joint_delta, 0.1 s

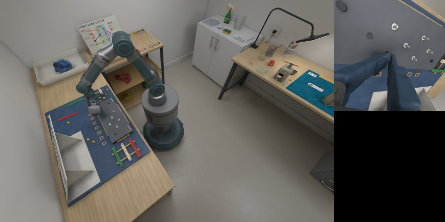R joints 15 16 114 20 56 -28, 482 -48 902, 1 30 -95, 0 95 30, 4. Torso joints 48. Base. Camera 399 710 1778, -31 -47 -83, -82 58 -2

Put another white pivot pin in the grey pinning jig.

R500501504501498499496 B500500500
